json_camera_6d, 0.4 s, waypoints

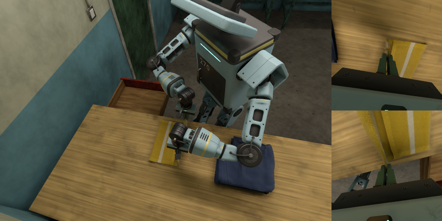R 125 43 1163, 8 59 81, -95 -20 24, 5. L 69 232 1031, 5 63 78, -95 -21 23, 5. Base. Camera 1893, -10 -59 -80
{"right": {"position": [0.125, 0.043, 1.163], "rotation": [-0.307, 0.784, -0.539, -0.948, -0.203, 0.244], "gripper": 0.005}, "left": {"position": [0.069, 0.232, 1.031], "rotation": [-0.307, 0.751, -0.585, -0.950, -0.206, 0.233], "gripper": 0.005}, "base": [0.000, 0.000, 0.000]}

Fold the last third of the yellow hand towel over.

{"right": {"position": [0.089, 0.037, 1.168], "rotation": [-0.307, 0.789, -0.533, -0.935, -0.144, 0.324], "gripper": 0.004}, "left": {"position": [0.033, 0.226, 1.035], "rotation": [-0.311, 0.753, -0.580, -0.939, -0.149, 0.310], "gripper": 0.004}, "base": [0.000, 0.000, 0.000]}
